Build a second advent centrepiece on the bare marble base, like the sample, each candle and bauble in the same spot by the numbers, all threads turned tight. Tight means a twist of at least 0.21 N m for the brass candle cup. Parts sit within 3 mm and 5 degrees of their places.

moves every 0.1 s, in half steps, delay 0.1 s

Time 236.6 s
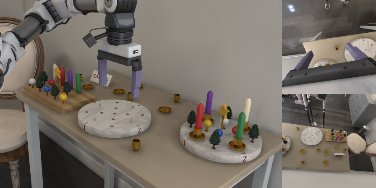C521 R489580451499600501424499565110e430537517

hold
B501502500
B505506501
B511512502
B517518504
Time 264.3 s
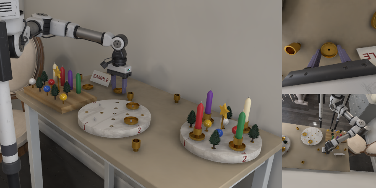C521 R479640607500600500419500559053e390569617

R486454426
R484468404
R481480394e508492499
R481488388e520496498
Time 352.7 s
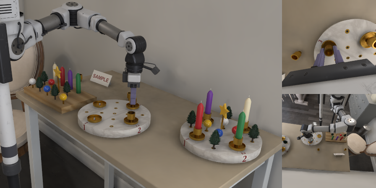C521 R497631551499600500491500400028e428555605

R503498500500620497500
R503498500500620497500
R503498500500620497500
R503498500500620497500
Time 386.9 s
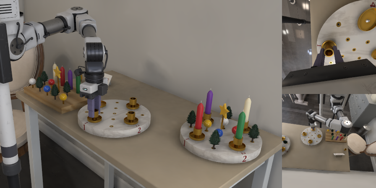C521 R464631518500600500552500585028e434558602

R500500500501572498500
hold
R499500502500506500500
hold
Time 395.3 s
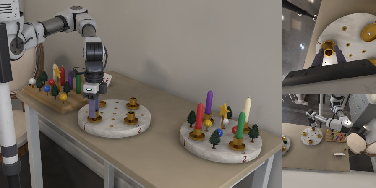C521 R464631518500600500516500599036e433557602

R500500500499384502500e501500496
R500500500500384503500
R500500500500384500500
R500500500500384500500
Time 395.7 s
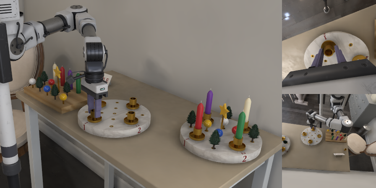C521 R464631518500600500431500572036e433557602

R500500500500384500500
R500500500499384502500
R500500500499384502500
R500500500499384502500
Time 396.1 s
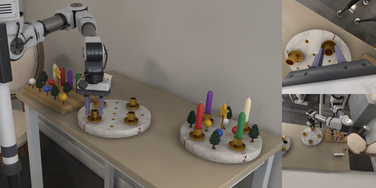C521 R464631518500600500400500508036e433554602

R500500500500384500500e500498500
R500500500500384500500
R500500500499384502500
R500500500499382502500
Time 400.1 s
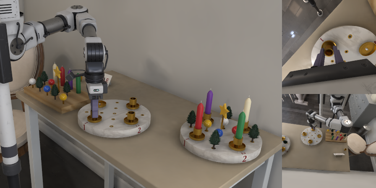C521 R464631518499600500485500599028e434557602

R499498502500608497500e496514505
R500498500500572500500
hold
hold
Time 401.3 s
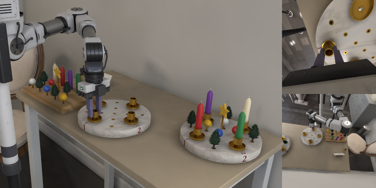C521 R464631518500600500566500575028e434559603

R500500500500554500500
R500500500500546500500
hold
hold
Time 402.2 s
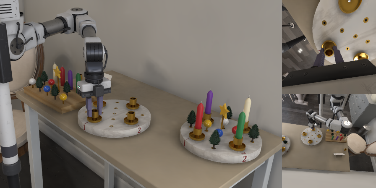C521 R464631518500600500583500555028e434559603

hold
hold
R500500500500476500500
R500500500499432502500
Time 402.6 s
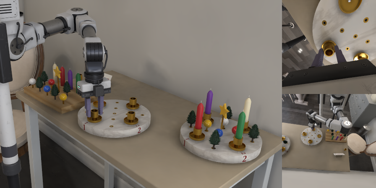C521 R464631518500600500583500556036e434559603

R500500500499400502500
R500500500500386500500
R500500500502386501500
R500500500499386502500
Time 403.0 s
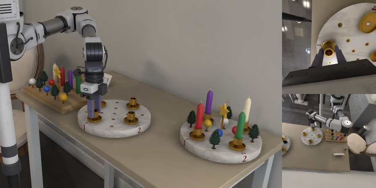C521 R464631518501600500527500596036e433558602

R500500500499408502500
R499500502499452502500
R500500500500486500500
hold
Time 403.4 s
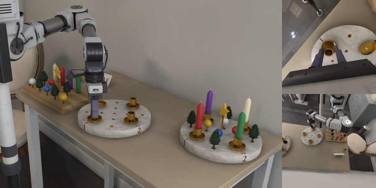C521 R464631518500600500477500597036e433557602

R498500499500500500464
hold
hold
hold
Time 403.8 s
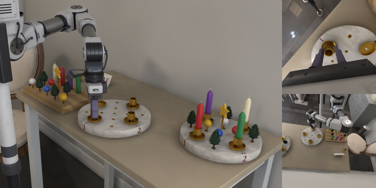C521 R464631518500600500476500597029e433557602

hold
hold
R502500501500516500500
R502500501500544500500
R500500500500568500500
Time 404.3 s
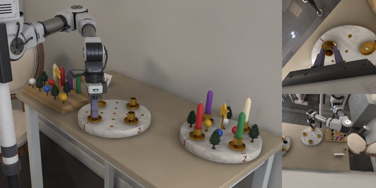C521 R464631518500600500479500598028e434557602

R497500500500576500500
R499500502498560499500
R500500500498532499500
hold
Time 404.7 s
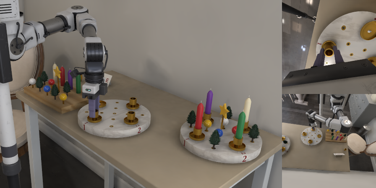C521 R463631518500600501524499597028e434557602

hold
R500500500498502499514
hold
R500500500500500500500
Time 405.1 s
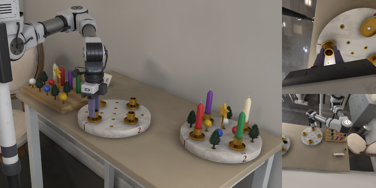C521 R464631518500600500528500596028e434558602

hold
hold
hold
R500496500
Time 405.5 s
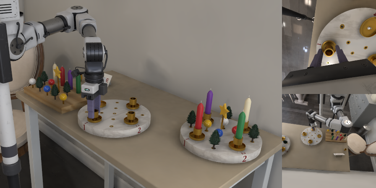C521 R464631518500600500528500596042e434557602

R500480500
R500460500500498500500
R499442504500482500500e486478504
R497434513500464500500
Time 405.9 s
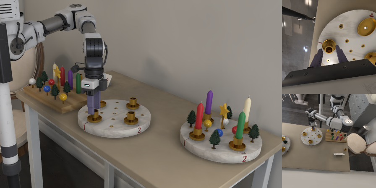C521 R464625518500600500527500596042e433555602

R487444547500450500500
R477462582500442500500
R469476604499436502500
R466482607499434502500
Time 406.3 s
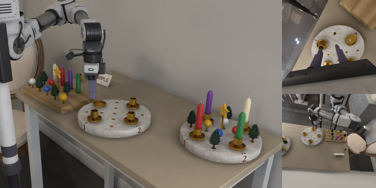C521 R460615530500600500490500600042e421550608

R468486608500430500500
R468486608502426501500
R467486610502422501500
R468486611500420500500
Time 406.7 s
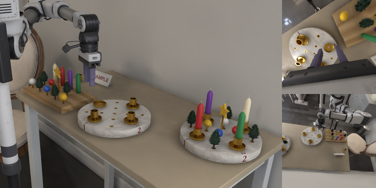C521 R453612552500600500443500582042e392549614

R469486610500416500500
R468486608500412500500
R468486608502408501500
R467486610502406501500
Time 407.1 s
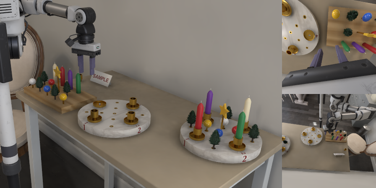C521 R447609574501600500406501534042e366547612

R468484611499406502500
R468486611500406500500
R468486611500406500500
R468486608500406500500
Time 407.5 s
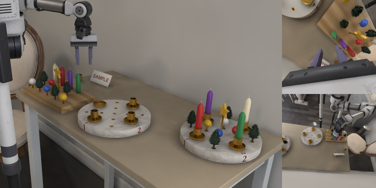C521 R440606597500600500405500468042e351544606

R468484608500408500500
R468484608502412501500e479504491
R467484610502416501500e487514497
R467488610500420500500
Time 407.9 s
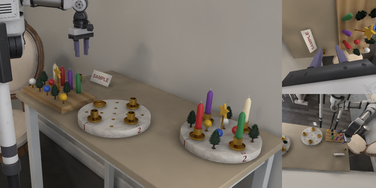C521 R433603619500600500444500417042e345542602

R468496608500424500500
R472512596500428500500
R482552563502430501500
R493590528502434501500
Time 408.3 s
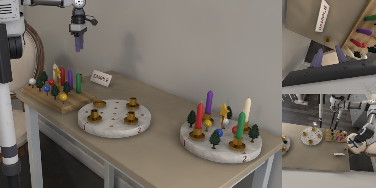C521 R427603640500600499495499400042e345543602

R499610504501438498500
R501608498501442498500
R501588498500454500500
R501562498500466500500
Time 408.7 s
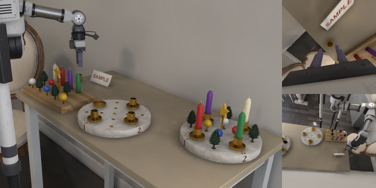C521 R427625641500600500538500407042e345549605

R501534498501482498500
hold
R500500500500500500500
hold
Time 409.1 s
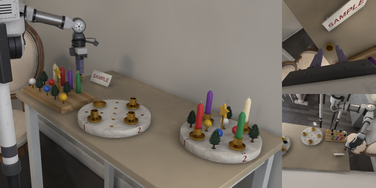C521 R427631641500600500548500412042e346552606

hold
R500518497
R498536496
R498544496
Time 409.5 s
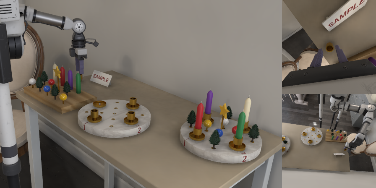C521 R427633641500600500548500412042e346553606

R498538499
R501522498
hold
hold
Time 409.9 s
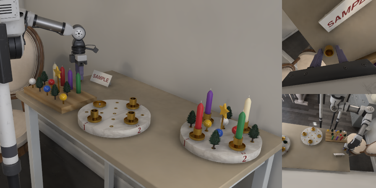C521 R427639641500600500548500412042e346556607

R500500500500500500460
R500500500500500500460
R500500500500500500460
hold
R500500500500500500472
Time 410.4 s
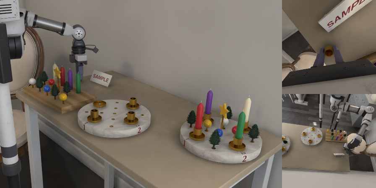C521 R427639640500600500548500412028e346556607

hold
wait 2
R501478498500494500500
R503454490500486500500
R515442463500478500500
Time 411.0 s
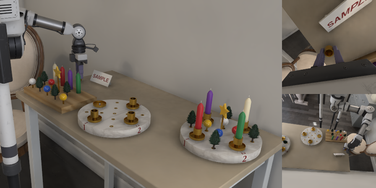C521 R427637640500600500550500413028e346556607

R528446435500474500500
R538458412500472500500
R542470402498470499500
R543478398497466500500
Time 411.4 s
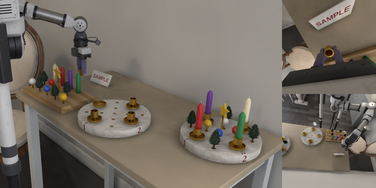C521 R433627626500600501565501424028e347548605

R544478396497464500500
R544478396497462500500e531494513
R544478396498460499500e534512518
R543480398498458499500e546502517
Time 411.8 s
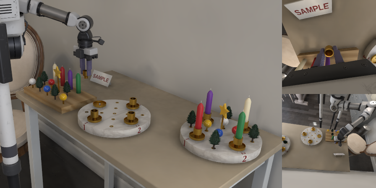C521 R441622605500600500582500443028e352542606

R544480396499458502500e559500520
R544478396499458502500e566508523
R544478396497460500500
R543478398498462499500e582484511
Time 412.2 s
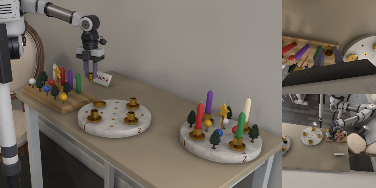C521 R450618584500600501595500470028e364544610

R543480398500462500500e592502514
R544482399500464500500e600504510
R543494401497468500500
R537524414497470500500
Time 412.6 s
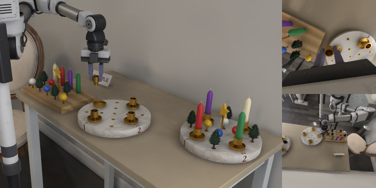C521 R459614564500600501600500495028e382543613

R526554434497472500500
R515564463498478499500
R506556487500486500500
R500532497500492500500
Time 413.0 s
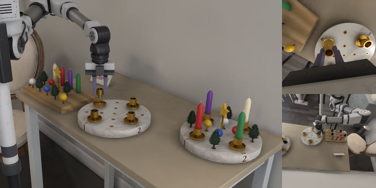C521 R464624552500600500599500513028e399543612

hold
hold
hold
R499508502
R497516500
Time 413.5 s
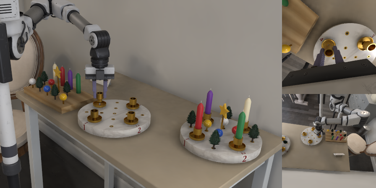C521 R464627552500600500599500515028e401544612

R498518499
R498514499
R500508500
hold
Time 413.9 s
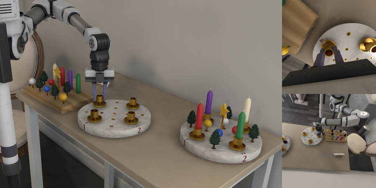C521 R464630552500600500599500515028e402545612

hold
R500506500500546500500
R500506500500592500500
R500504500501616498500
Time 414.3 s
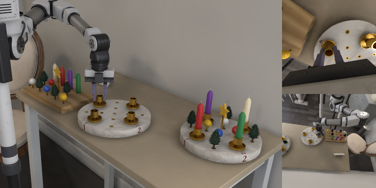C521 R464630552500600500600500495028e402546612

R500504500501618498500
R500504500501618498500
R500504500500618497500e495522506
R499504502500618497500
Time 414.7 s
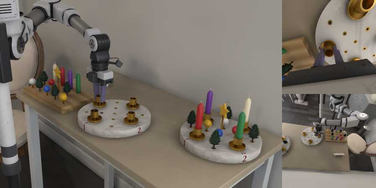C521 R464630552500600500564501423028e402548613

R497504500501618498500
R497504500500618500500
R499504502500620500500
R499504502500620500500
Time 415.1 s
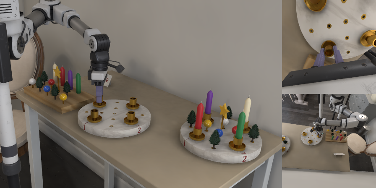C521 R464630552500600500487500401028e402551614

R499504502500618500500
R499504502501618498500
R499504502501618498500
R499502502501618498500e499518502
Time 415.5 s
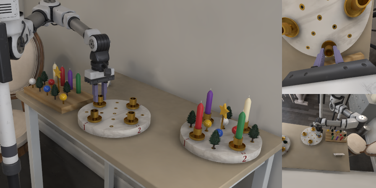C521 R464630551500600500418500443028e401553614

R499502502501618498500
R499502502501618498500
R499502502501618498500
R499502502501618498500
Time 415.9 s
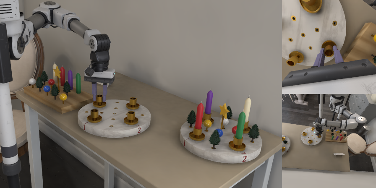C521 R464630551499600500402500521027e401556615

R499502502501620498500
R499502502500620497500
R499502502500618497500
R500502500500618497500
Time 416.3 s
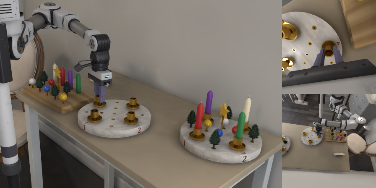C521 R464630552499600500450500587028e401557615

R500502500500618497500
R500502500500618497500
R500502500500612497500
R500502500501574498500
